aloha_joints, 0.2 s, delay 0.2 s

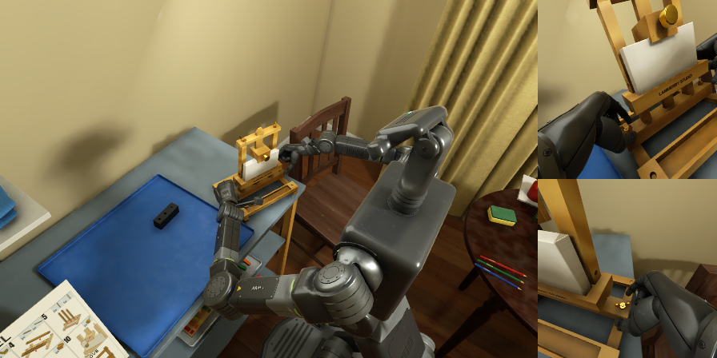R joints 9 56 -19 96 59 -37 44, 492 -349 65, 18 53 -83, 95 -32 0, 29, tips 15 16 125, 15 78 126, 7 44 74, -10 41 66, -21 39 60. L joints 50 14 -74 73 24 -16 48, 551 -113 70, 21 -52 -83, -76 45 -47, 10, tips 15 -30 124, 15 -64 126, 6 -44 74, -10 -40 66, -22 -39 60. Torso joints 356. Base. Camera -33 641 1137, 35 -60 -72, -82 -56 7
[0.864, 0.249, -1.289, 1.277, 0.417, -0.287, 0.843, 0.10, 0.015, -0.030, 0.124, 0.015, -0.064, 0.126, 0.006, -0.044, 0.074, -0.010, -0.040, 0.066, -0.022, -0.039, 0.060, 0.157, 0.980, -0.335, 1.668, 1.023, -0.651, 0.768, 0.30, 0.015, 0.016, 0.125, 0.015, 0.078, 0.126, 0.007, 0.044, 0.074, -0.010, 0.041, 0.066, -0.021, 0.039, 0.060, 0.356, 0.000, 0.000, 0.000]

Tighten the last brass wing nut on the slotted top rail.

[0.846, 0.235, -1.285, 1.250, 0.404, -0.268, 0.837, 0.11, 0.015, -0.029, 0.124, 0.016, -0.065, 0.125, 0.006, -0.044, 0.075, -0.010, -0.040, 0.067, -0.021, -0.040, 0.059, 0.179, 0.953, -0.374, 1.613, 1.035, -0.638, 0.697, 0.31, 0.015, 0.016, 0.125, 0.015, 0.078, 0.125, 0.007, 0.044, 0.074, -0.010, 0.041, 0.066, -0.021, 0.039, 0.060, 0.356, 0.000, 0.000, 0.000]
